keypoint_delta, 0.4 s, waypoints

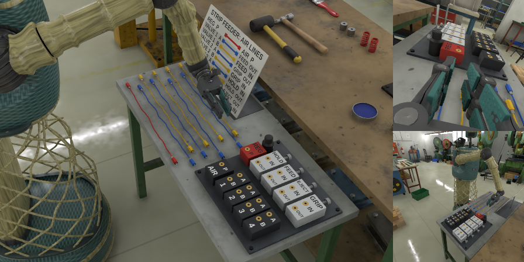R 104 1216 1398, 42 28 -86, -90 1 -44, 22. Base. Camera 2052, 0 69 73, 100 0 0

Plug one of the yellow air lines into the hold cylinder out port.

R534545505501501500501501499 B500500500
